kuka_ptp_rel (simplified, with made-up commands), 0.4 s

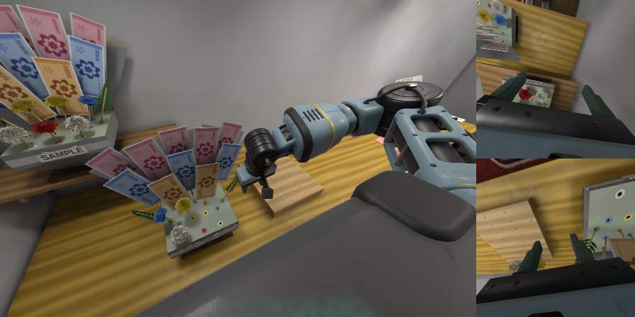R joints 111 51 -113 129 -106 77 -102, 379 -233 220, 23 -9 -97, 0 100 -9, 56. L joints 137 35 -107 53 -68 115 -162, 500 358 571, 0 1 -100, 1 100 1, 110. Torso joints 518. Base. Head -26 41. Camera 86 -37 650, 68 -33 -66, -43 -90 0

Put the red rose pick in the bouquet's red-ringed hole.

R: PTP_REL {A1 -0.50, A2 8.18, A3 -1.27, A4 -12.81, A5 3.93, A6 -7.43, A7 -17.42}
L: PTP_REL {A1 -0.14, A2 -0.07, A3 -0.04, A4 -0.14, A5 -0.01, A6 -0.04, A7 -0.09}
